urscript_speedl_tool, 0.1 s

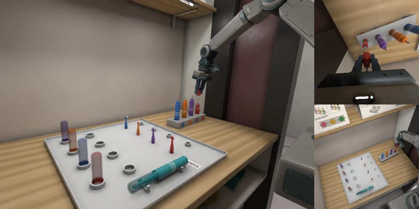R 245 116 953, -11 98 18, -86 -1 -51, 24. Base. Camera 284, 1 21 98, 100 -3 0

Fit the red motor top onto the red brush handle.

speedl(in_tool([0.018, -0.006, 0.068, 0.00, 0.00, 0.00]), a=5)
rq_move(255)
set_base([0.000, 0.000, 0.00])
